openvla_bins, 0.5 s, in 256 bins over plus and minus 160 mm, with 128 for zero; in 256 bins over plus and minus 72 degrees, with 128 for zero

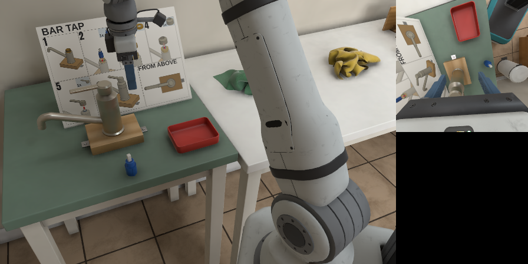R -171 -143 883, 2 76 65, 21 64 -74, 75. Base. Camera 687, 0 -76 -65

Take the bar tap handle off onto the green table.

77 113 132 128 117 118 174 128 128 128
